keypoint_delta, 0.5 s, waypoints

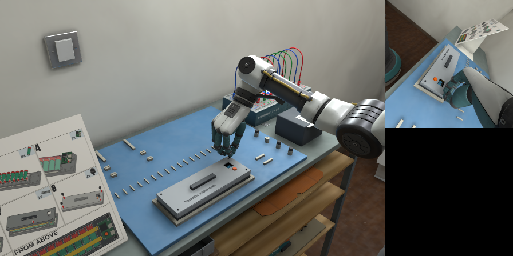R 100 528 752, 1 100 0, -78 1 -63, 2, tips 16 38 124, 21 52 125, 4 58 126, -13 49 122, -27 51 110. Base. Camera 595, -1 51 86, 100 1 0

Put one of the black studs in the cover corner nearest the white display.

R498502495496500498503500503t498507497i500499500m500493497r500500500l500500500
